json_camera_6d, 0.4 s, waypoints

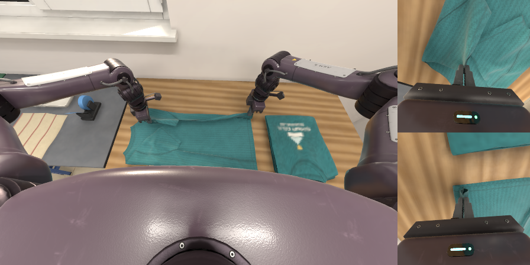R 276 -105 716, 0 47 88, -6 88 -47, 2. L -254 -63 680, 0 43 90, 28 86 -42, 3. Base. Camera 666, 0 -44 -90
{"right": {"position": [0.276, -0.105, 0.716], "rotation": [0.998, 0.053, -0.026, -0.059, 0.878, -0.474], "gripper": 0.002}, "left": {"position": [-0.254, -0.063, 0.680], "rotation": [0.959, -0.255, 0.124, 0.283, 0.864, -0.416], "gripper": 0.003}, "base": [0.000, 0.000, 0.000]}

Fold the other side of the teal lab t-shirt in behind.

{"right": {"position": [0.274, -0.075, 0.701], "rotation": [0.998, 0.053, -0.030, -0.061, 0.864, -0.500], "gripper": 0.000}, "left": {"position": [-0.259, -0.032, 0.670], "rotation": [0.929, -0.333, 0.162, 0.370, 0.837, -0.404], "gripper": 0.005}, "base": [0.000, 0.000, 0.000]}
